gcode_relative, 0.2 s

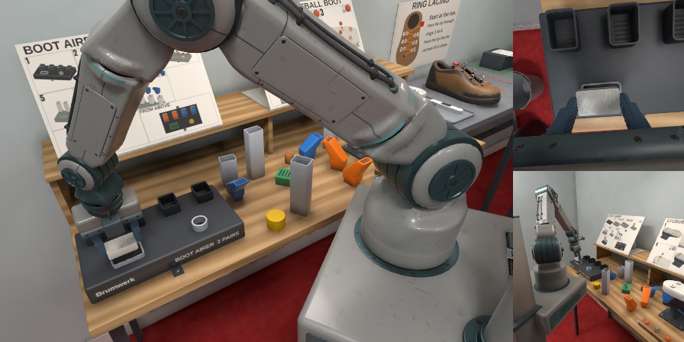R 589 190 100, 18 -11 -98, -53 -85 0, 59. Base. Camera 80 495 603, 41 -72 -56, -88 -46 -5

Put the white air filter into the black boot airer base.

G91 G1 X-0.6 Y-1.7 Z-2.8 A-0.1 B0.0 C-0.2 S46.0
